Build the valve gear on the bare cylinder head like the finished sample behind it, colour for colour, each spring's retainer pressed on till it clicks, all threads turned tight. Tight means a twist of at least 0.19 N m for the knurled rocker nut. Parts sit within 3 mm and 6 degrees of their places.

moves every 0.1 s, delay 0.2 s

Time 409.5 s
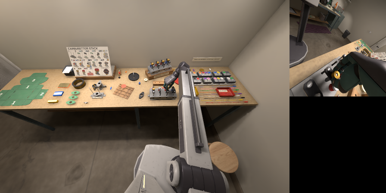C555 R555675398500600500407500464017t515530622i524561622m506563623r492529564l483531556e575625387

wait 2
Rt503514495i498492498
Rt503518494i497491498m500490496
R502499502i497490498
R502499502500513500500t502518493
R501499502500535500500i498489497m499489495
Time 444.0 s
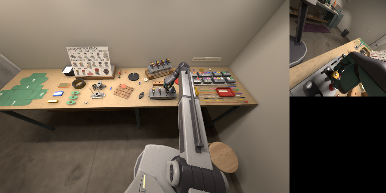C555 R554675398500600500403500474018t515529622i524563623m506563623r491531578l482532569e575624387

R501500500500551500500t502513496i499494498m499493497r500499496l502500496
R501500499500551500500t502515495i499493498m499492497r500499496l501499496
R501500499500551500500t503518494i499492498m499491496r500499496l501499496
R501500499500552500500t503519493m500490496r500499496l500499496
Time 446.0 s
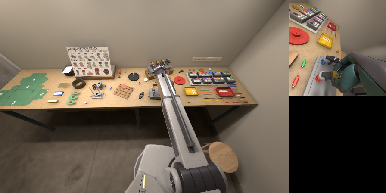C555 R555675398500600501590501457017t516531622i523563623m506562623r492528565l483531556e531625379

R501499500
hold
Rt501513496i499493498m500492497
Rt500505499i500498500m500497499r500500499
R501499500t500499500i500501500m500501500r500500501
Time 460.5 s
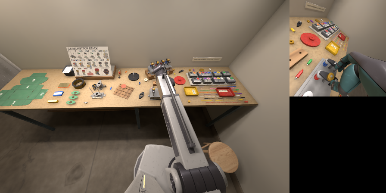C555 R555668398501600500600499496034t514523622i523572623m506572623r491531578l482532570e530619370

R502500501
B505502500
B516506500
B528510500
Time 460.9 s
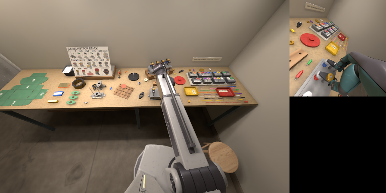C555 R555667398501600501600499496034t514523622i523572623m506572623r491531578l482532570e530618370

B539513500
B547516500
B554518500
B557520499
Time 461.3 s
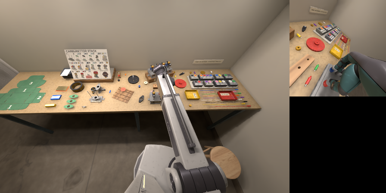C555 R556666402501600501600499496034t514523622i523572623m506572623r491531578l482532570e531617372

B559520499
B556519500
B553518500
B546516500
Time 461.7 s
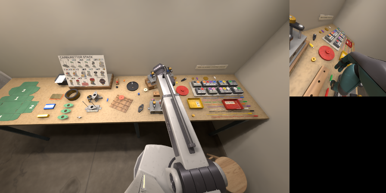C554 R553666403501600500600499497034t514523622i523572623m506572623r491531578l482532570e528617372

B536513500
B526509500
B514504500
hold
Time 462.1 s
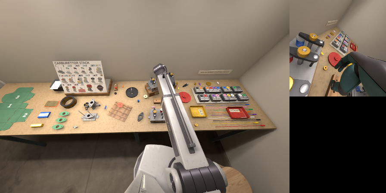C555 R555667397501600500600499496034t514523622i523572623m506572623r491531578l482532570e530617368

hold
R500499499
hold
hold
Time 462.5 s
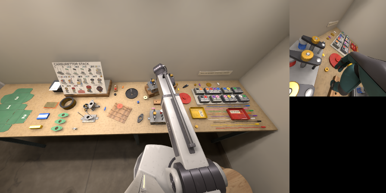C555 R554665395501600501600499495034t514523622i523572623m506572623r491531578l482532570e529616367

hold
hold
R512500505500492500500t501497500i500503500m500504500
R523500511500484500500t501496500i500504500
R532500516500477501500
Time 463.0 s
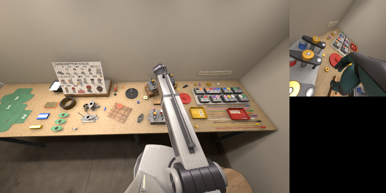C555 R554665395501600501600499495034t514523622i523572623m506572623r491531578l482532570e529616367

R538501519500470501500
R541501520501467500500
R541500520501467500500
R541500521501467501500
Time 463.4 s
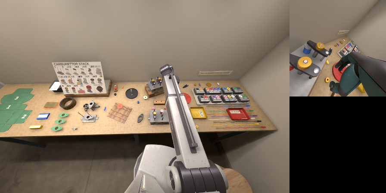C555 R567665401501600500596500529042t515519622i523576623m506576623r491531578l482532570e542616365

R541500521501466501500
R541501520501467500500
R541502520502467500500
R541505521502467501500
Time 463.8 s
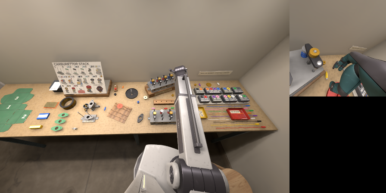C555 R584666410500600499569501572042t515519622i523576623m506576623r491531578l482532570e564616363

R541508520501467501500
R539514519501467500500
R537520519501467500500
R532527516501467500500
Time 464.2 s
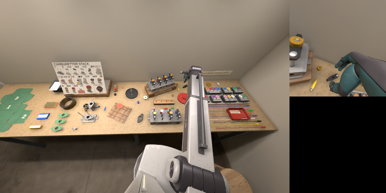C555 R601668418500600499527501596042t515519622i523576623m506576623r491531578l482532570e590618367

R526532513501467501500
R518536509501468501500
R512537506501471500500
R506532502500481500500
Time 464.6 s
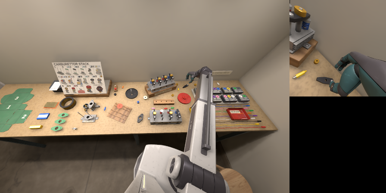C555 R614677424500600500483501599042t515519622i523576623m506576623r491531578l482532570e614628377

R502525500500491500500
R500514500500496500500
hold
hold
